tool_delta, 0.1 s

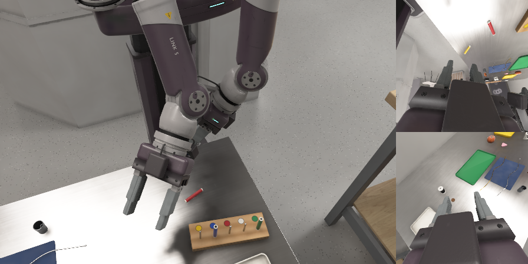R -100 522 229, -35 59 -73, -91 -1 42, 57. L -20 582 462, -56 83 -7, -16 -18 -97, 42. Camera 712, -1 78 63, 100 1 0

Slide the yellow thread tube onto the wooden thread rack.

R521539532493501504500 L487515545509498502500
